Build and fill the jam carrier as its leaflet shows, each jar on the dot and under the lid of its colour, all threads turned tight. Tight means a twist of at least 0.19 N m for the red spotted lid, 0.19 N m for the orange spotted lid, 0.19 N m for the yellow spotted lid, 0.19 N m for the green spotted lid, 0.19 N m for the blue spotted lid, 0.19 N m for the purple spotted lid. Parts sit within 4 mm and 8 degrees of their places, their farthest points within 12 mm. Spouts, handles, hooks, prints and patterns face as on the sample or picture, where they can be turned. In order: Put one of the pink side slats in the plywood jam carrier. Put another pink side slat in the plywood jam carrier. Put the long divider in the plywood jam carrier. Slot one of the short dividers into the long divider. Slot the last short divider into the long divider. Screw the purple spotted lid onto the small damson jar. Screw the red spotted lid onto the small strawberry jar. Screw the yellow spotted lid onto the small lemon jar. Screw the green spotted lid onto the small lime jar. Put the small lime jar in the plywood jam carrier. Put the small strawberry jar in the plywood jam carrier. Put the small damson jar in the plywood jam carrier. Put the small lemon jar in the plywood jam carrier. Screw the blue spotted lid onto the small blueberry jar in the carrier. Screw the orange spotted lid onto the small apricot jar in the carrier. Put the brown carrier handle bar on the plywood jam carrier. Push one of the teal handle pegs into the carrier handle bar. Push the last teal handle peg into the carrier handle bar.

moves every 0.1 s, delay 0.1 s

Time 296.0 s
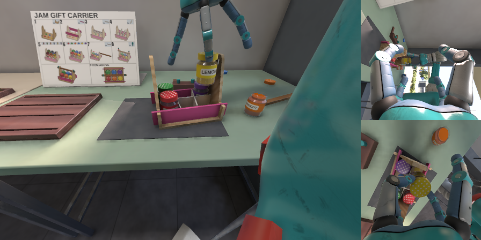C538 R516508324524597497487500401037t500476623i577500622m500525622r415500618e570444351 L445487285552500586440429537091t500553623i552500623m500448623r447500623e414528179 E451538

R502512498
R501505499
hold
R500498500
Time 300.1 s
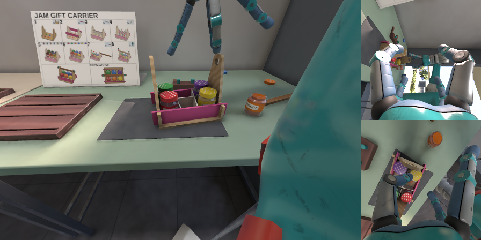C538 R518501324524597497486501401046t500470623i593500611m500530623r407500612e573441350 L445487285552500586440429536091t500553623i552500623m500448623r447500623e414528179 E451538

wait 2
R500499500
Ri502500498r498500498
Rt500494503i499500501m500506503r501500501
Rt500480504i492500505m500520504r508500505
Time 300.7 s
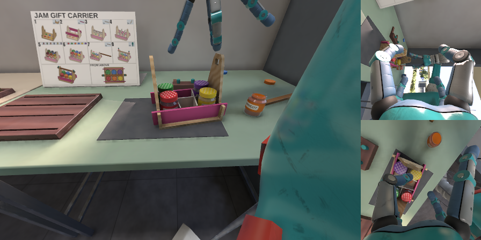C538 R518501324524597497486501401047t500470623i593500612m500530623r408500612e573441350 L445487285552500586440429536091t500553623i552500623m500448623r447500623e414528179 E451538

Rt500469503i485500509m500534502r514500509
Rt500466498i483500509m500535497r516500508
Ri488500506m500525496r512500506
Rt500488497
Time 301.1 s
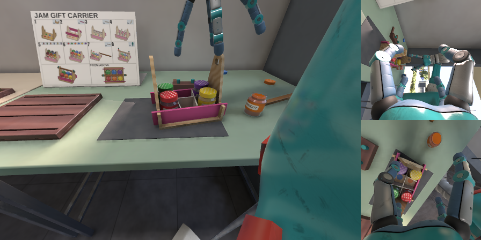C538 R518501324524597497486501401116t500435626i577500621m500564625r423500621e573441350 L445487285552500586440429536091t500553623i552500623m500448623r447500623e414528179 E451538

hold
hold
R500493500500495502500
R499486499501489504500
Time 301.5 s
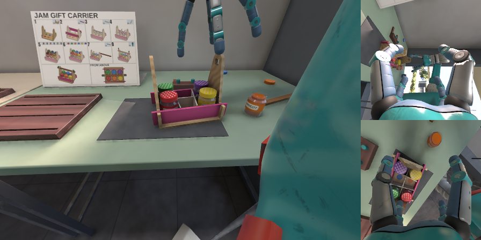C538 R518500324524597497487500401126t500427624i573500623m500573623r427500623e573441350 L445487285552500586440429536091t500553623i552500623m500448623r447500623e414528179 E451538

R495476498500481508500
R490469498499472511500
R482473495497466514500
R475483489495462515500
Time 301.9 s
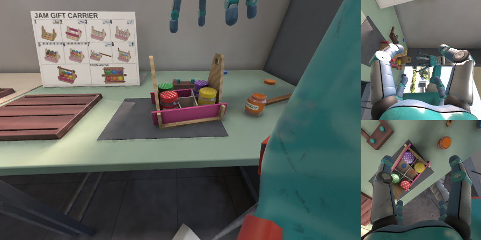C538 R514490323511599503521501402126t500427623i573500623m500573623r427500623e576438348 L445487285552500586440429536091t500553623i552500623m500448623r447500623e414528179 E451538

R475500482492461514500
R479514476491463513500
R489515481493474509500
R497510488496485505500
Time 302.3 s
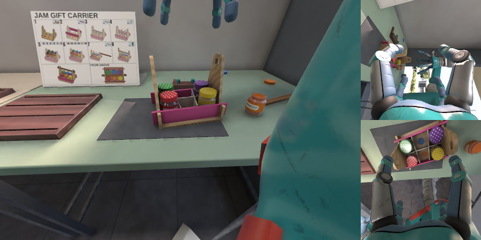C538 R504492315492599492569500428126t500427623i573500623m500573623r427500623e575439348 L445487285552500586440429537091t500553623i552500623m500448623r447500623e414528179 E451538

R501509492497491503500e503501499
R501509493497492502500
R501508493497492502500
R501509493497492502500
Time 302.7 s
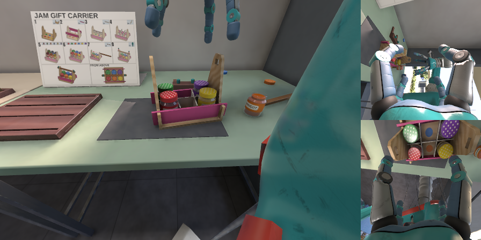C538 R504497311489598485581500441126t500427623i573500623m500573623r427500623e575441349 L445487285552500586440429536091t500553623i552500623m500448623r447500623e414528179 E451538

R501508493498492502500e499510503
R501508492498492502500e497521506
R500509492497492502500e496535509
R502518490494486503500e496549508
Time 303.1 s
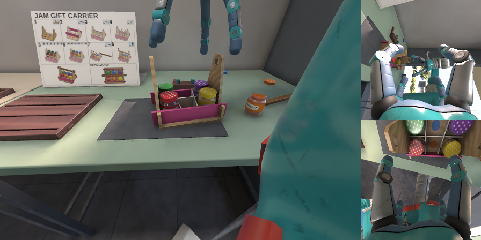C538 R504500308488598481587501450126t500427623i573500623m500573623r427500623e575446350 L445487285552500586440429536091t500553623i552500623m500448623r447500623e414528179 E451538

R505532487490475504500e501549506
R506539487489472504500e501540501
R505535491491478503500
R503526495495487501500
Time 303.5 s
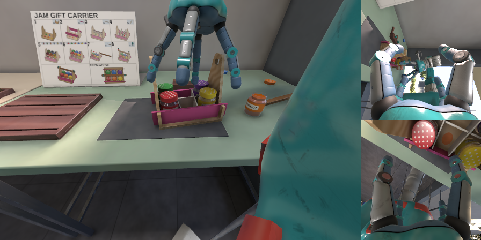C538 R505515303493593465598500482126t500427623i573500623m500573623r427500623e574466353 L445487285552500586440429536091t500553623i552500623m500448623r447500623e414529179 E451538

R502517498498494500500
R500508499
hold
hold
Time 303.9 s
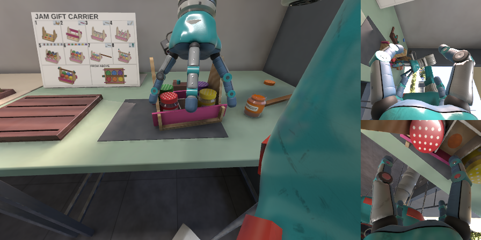C538 R506522302496592461600500490126t500427623i573500623m500573623r427500623e574472353 L445488285552500586440429536091t500553623i552500623m500448623r447500623e415529179 E451538

R501499500
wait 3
R501501499
R501504499
R502508499500499500500
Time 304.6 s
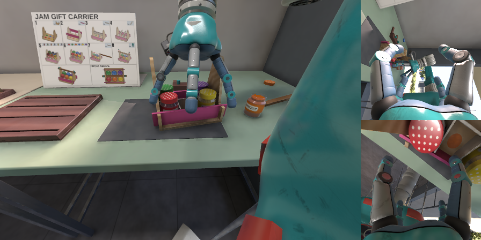C538 R506522302496592461599500490126t500427623i573500623m500573623r427500623e574472353 L445488285552500586440429536091t500553623i552500623m500448623r447500623e415529179 E451538

R503509500
R504507500
R504503500
R505500501
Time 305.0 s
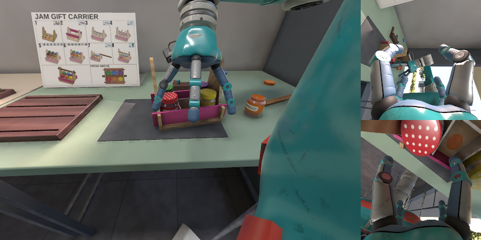C538 R507526302496592461600500491126t500427623i573500623m500573623r427500623e575474352 L445488285552500586440429536091t500553623i552500623m500448623r447500623e415529179 E451538

R505499501
R505499500
R503499500
R502499500
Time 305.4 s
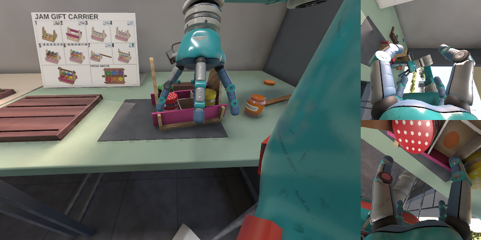C538 R509527303496592461600500491126t500427623i573500623m500573623r427500623e577473352 L445488285552500586440429536091t500553623i552500623m500448623r447500623e414529179 E451538

hold
hold
hold
R499493500
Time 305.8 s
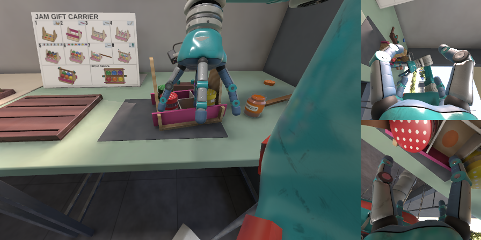C538 R509527303496592461600500491126t500427623i573500623m500573623r427500623e578473351 L445488285552500586440429536091t500553623i552500623m500448623r447500623e415529179 E451538

R497485499
R494473498
R492462500500501500500t500504500i495500501m500496500r504500500
R492454507500503500500t500512500i487500501m500488500r512500500
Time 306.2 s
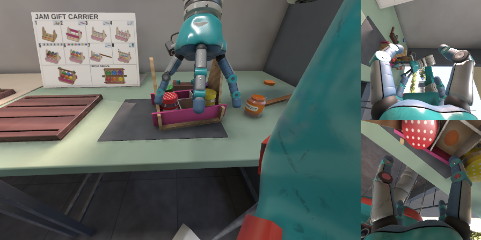C538 R508520303496592461600500491126t500427623i573500623m500573623r427500623e576470352 L445488285552500586440429536091t500553623i552500623m500448623r447500623e414529179 E451538

R496451516501506500500i488500500
R505459529502510499500t500509499i490500499m500490499r510500499
R513470542503514499500t500506499i490500499m500490499r510500499
R519484550504519499500t500506500i489500500m500489500r511500500
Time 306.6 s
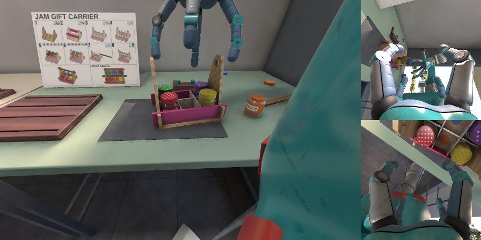C538 R507501310493593464598500482107t500440624i560500624m500560624r440500623e579459351 L445488285552500586440429536091t500553623i552500623m500448623r447500623e415529179 E451538

R523494553505522498500t500506500i488500500m500488500r512500500
R525501554505524497500t500506500i488500500m500488500r512500500
R526506553505526497500t500507500i488500500m500488500r512500500
R527509553505527497500t500508500i489500500m500488500r512500500
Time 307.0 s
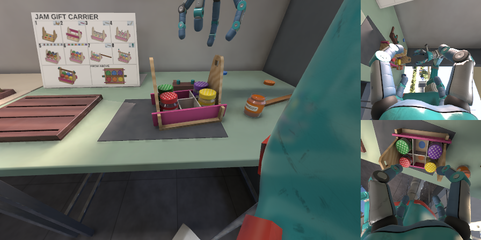C538 R515498333485595473587500452086t500447623i546500623m500546623r454500623e595444340 L445488285552500586440429536091t500553623i552500623m500448623r447500623e414529179 E451538

R527511552505527496500t500509500i495500500m500495500r505500500
R526513551505527495500t500509500i495500500m500495500r505500500
R526515551504526495500t500508500i499500500m500499500r501500500
R526516551503526495500t500503499i491500498m500491498r509500498
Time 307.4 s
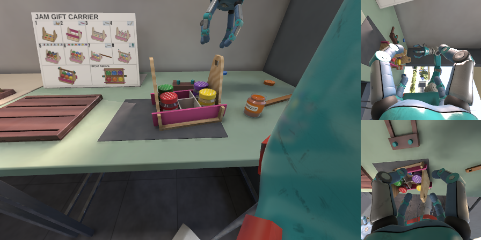C538 R528504359483598488556500417064t500459623i536500623m500536623r464500623e600436333 L445488285552500586440429536091t500553623i552500623m500448623r447500623e415529179 E451538

R526517549503526494500t500503500i499500500m500499500r502500500
R526518549503527494500t500504499i496500499m500496499r504500499
R526519549502527494500t500510498i489500497m500489497r511500497
R526520550501527494500t500501500i499500500m500499500r501500500
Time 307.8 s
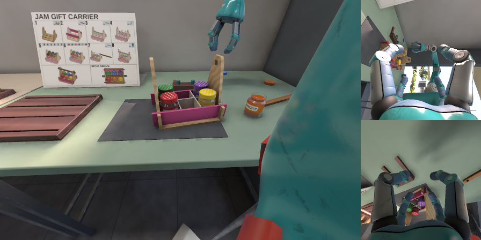C538 R538510379486599496525500403056t500463623i533500623m500533623r467500623e599440336 L445488285552500586440429536091t500553623i552500623m500448623r447500623e415529179 E451538

R525520549501526494500t500499501i505500501m500505501r495500501
R525520549500524494500r492500502
R525520548500522494500e478533519
R524521546500519495500e473532518
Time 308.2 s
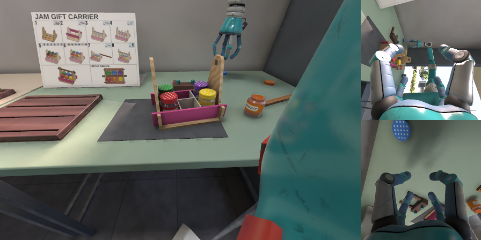C538 R549520401494600500485499401054t500465623i533500623m500533623r467500623e594454343 L445488285552500586440429536091t500553623i552500623m500448623r447500623e415529179 E451538

R521519542500514497500e467530519
R517518534500509498500
R512515525501506498500
R507513513
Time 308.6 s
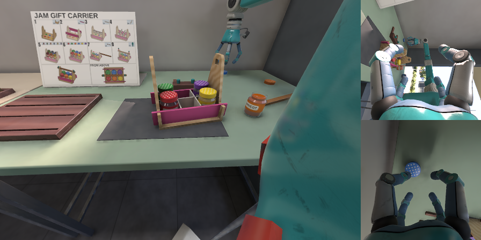C538 R559528419499600499463499407056t500465623i534500623m500534623r465500623e580467351 L445487285552500586440429536091t500553623i552500623m500448623r447500623e414528179 E451538

R503509504
R501504500
hold
hold
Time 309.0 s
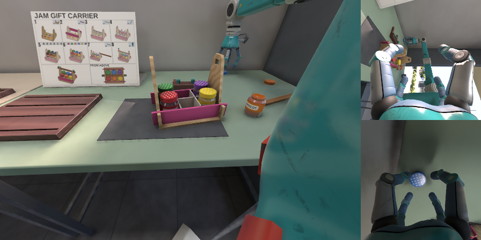C538 R561533423500600500460500408056t500465623i534500623m500534623r465500623e575471352 L445487285552500586440429536091t500553623i552500623m500448623r447500623e414528179 E451538

hold
hold
R499500500
R499502501
R498504502
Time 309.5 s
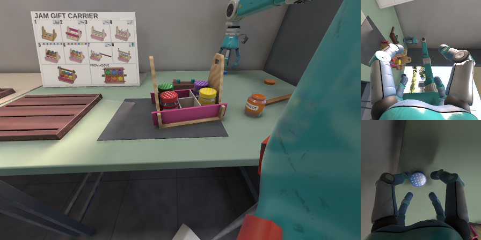C538 R560534423500600500461500408056t500465623i534500623m500534623r465500623e575471352 L445487285552500586440429536091t500553623i552500623m500448623r447500623e414528179 E451538

R497506502500501500500
R496509501
R498511501
R499511501
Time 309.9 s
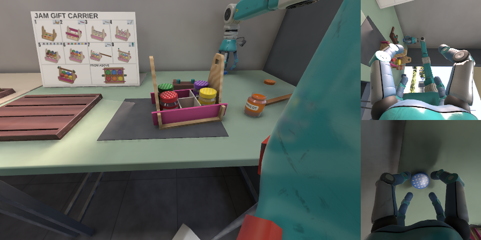C538 R559537424500600500460500408056t500465623i534500623m500534623r465500623e572473353 L445487285552500586440429536091t500553623i552500623m500448623r447500623e414528179 E451538

R500509500t500504500i496500500m500496500r504500500
R500506499t500505500r505500500
R501504499t500505500i496500500m500496500r505500500
R501501500t500505500i496500500m500496500r505500500
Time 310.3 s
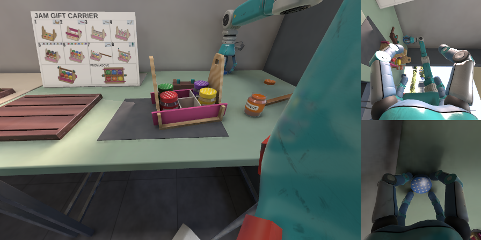C538 R559541424500600500460500408049t500469623i531500623m500531623r469500623e569476353 L445487285552500586440429536091t500553623i552500623m500448623r447500623e414528179 E451538

Rt500505500i496500500m500496500r505500500
Rt500505500i496500500m500496500r505500500
Rt500505500i496500500m500496500r505500500
Rt500499500i501500500m500501500r505500500
Rt500507497i490500496m500489496r510500496
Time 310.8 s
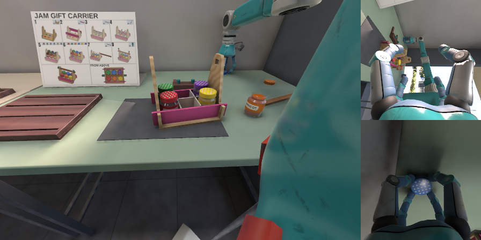C538 R559542424500600500460500409040t500475624i528500623m500528623r474500623e569476353 L445487285552500586440429536091t500553623i552500623m500448623r447500623e414528179 E451538

Rt500521489i471500485m500470485r528500484
Rt500532480i457500470m500458470r541500469
R500494498t500533477i455500466m500456466r542500466
R498488495t500532478m500457467r540500468
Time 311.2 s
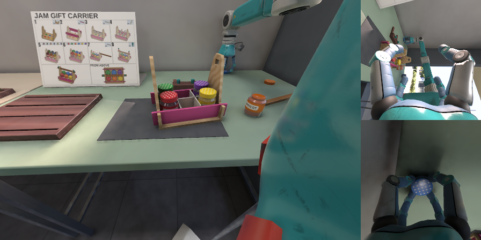C538 R559541424500600500460500408035t500477622i527500622m500525622r478500621e570476353 L445487285552500586440429537091t500553623i552500623m500448623r447500623e414528179 E451538

R493482486500499501500
R486479476t500531479
R481475466500498501500
R476473458500497500500
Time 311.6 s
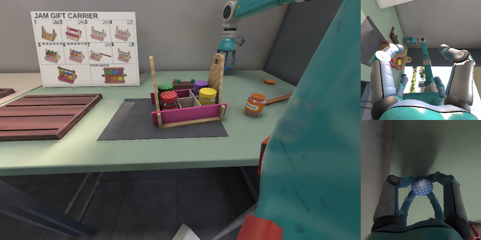C538 R554534417500600500461500408035t500477622i527500622m500525622r478500621e579470351 L445487285552500586440429537091t500553623i552500623m500448623r447500623e414528179 E451538

R473472453500495500500
R471472451499494501500
R470473450499494501500
R471473451499494500500
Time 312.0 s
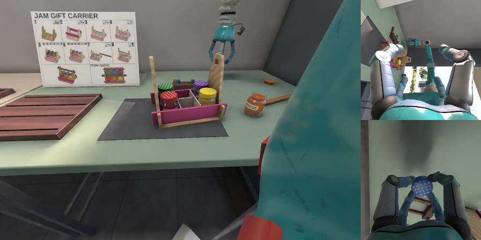C538 R543522396500600501468501405035t500477622i527500622m500525622r478500621e591456345 L445487285552500586440429536091t500553623i552500623m500448623r447500623e414528179 E451538

R470473450499494500500
R470474451499494501500m501457467r540500469
R471474451499494501500i456500465m501457467
R471474451500494501500m502457467
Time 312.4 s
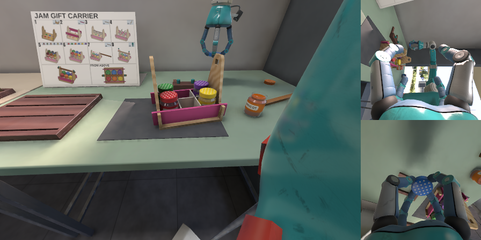C538 R530512375500600500476500403035t500477622i527500622m500525622r478500621e594449342 L445487285552500586440429536091t500553623i552500623m500448623r447500623e414528179 E451538

R470475450500494500500m502457467
R470475450499494500500m502457467
R470476450499494500500m502457467
R471477451499494500500m502457467
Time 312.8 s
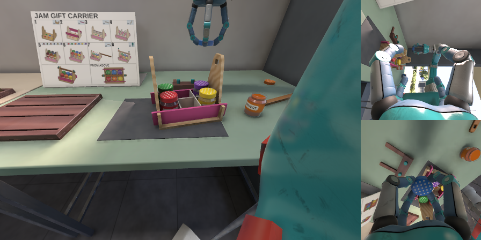C538 R517501353500600501485501401035t500477622i527500622m500525622r478500621e590449344 L445487285552500586440429536091t500553623i552500623m500448623r447500623e414528179 E451538

R473479454499495500500m502457467
R475482458500496500500m502457467
R481488466500497500500m502457467
R486494475499498500500m502457467
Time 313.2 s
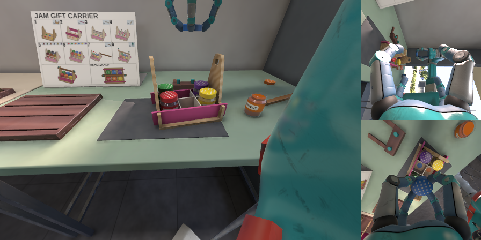C538 R506493333500600501492501400035t500477622i527500622m500525622r478500621e575455352 L445487285552500586440429536091t500553623i552500623m500448623r447500623e414528179 E451538

R492501485m503457467
R497506493m503457467
R500505498500499501500m503457467r539500469
R501502500i455500465m503457467
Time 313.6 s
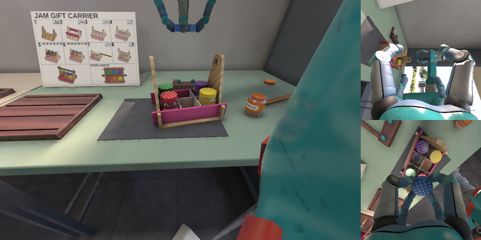C538 R503494328500600500494500400035t500477622i527500622m500525622r478500621e568457354 L445487285552500586440429536091t500553623i552500623m500448623r447500623e414528179 E451538

Rm503457467r539500470
Rm503457467
Rm503457467
Ri455500464m503457467 B505500500
Rm503457467 B518500501
